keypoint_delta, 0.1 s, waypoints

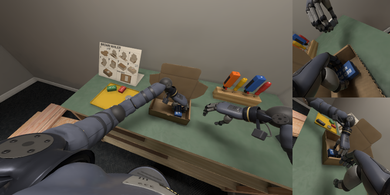R 337 452 253, -12 98 13, -64 -18 75, 49, tips 15 14 124, 21 79 125, 4 79 126, -12 79 121, -27 82 109. L 216 547 367, 6 100 -2, -95 7 30, 40, tips 16 -18 124, 21 -73 125, 4 -73 125, -12 -72 121, -27 -69 110. Base. Head 19 49. Camera 1475, 0 75 66, 100 0 0

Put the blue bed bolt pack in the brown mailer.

R500500499497500504502501497t500500500m500500500r500500500l500500500 L500526499514499497486501505t502477495i499512498m500506499r500502500l500500500 B500500500 E500500
